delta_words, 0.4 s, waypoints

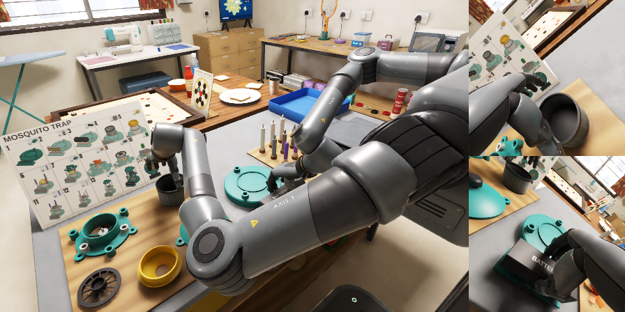R 122 543 590, -4 100 1, -64 -3 77, 37, tips 16 18 123, 26 72 124, 6 72 124, -14 43 56. L -231 499 645, 0 100 0, 59 0 -80, 96, tips 17 27 115, 31 -119 115, 6 -121 116, -19 -120 113. Base. Camera 598, -2 55 83, 100 4 0

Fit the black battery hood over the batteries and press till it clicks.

R right 1 up 2 tipright 1 close 15t504534490i499483496m500481494r500500500 L left 2 down 1 away 1 tipaway 0t500500499i500500500m500500500r500500500 B500500500
